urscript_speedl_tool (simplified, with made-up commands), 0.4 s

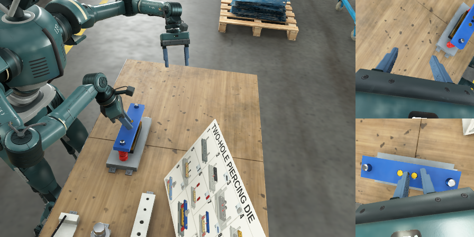R -133 801 884, 45 89 11, 23 0 -97, 26. L 36 713 1155, 13 84 -53, -97 0 -24, 72. Base. Camera 925, 4 66 75, 100 -6 0

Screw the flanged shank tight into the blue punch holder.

right: speedl(in_tool([-0.020, 0.157, -0.092, 0.27, -0.19, -0.58]), a=5)
right: rq_move(195)
left: speedl(in_tool([0.000, 0.000, 0.000, 0.00, 0.00, 0.00]), a=5)
left: rq_move(88)
set_base([0.000, 0.000, 0.000])
